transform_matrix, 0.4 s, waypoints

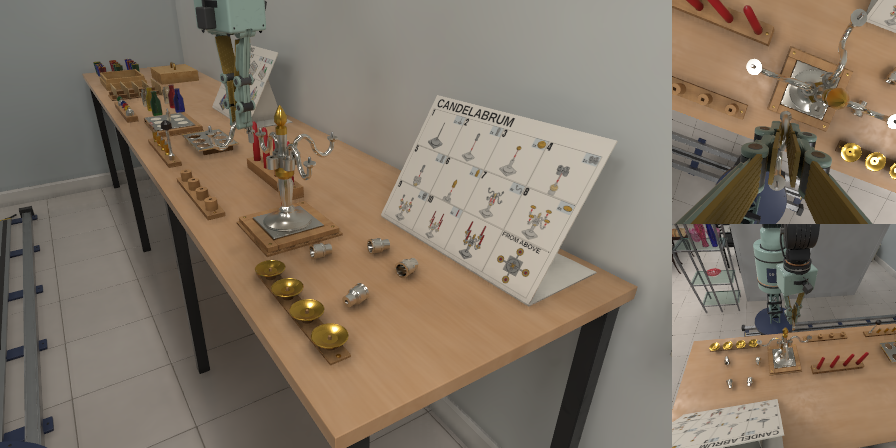R 731 30 259, 0 2 -100, 23 -97 -2, 9. Base. Camera 412 -921 507, 44 78 -45, 87 -50 -2
matrix: 0.973 0.232 0.002 0.731 0.232 -0.973 0.017 0.030 0.006 -0.016 -1.000 0.259; gripper: 0.009
base: 0.000 0.000 0.000

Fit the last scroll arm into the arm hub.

matrix: 1.000 0.005 0.004 0.754 0.005 -1.000 0.003 -0.012 0.004 -0.003 -1.000 0.248; gripper: 0.000
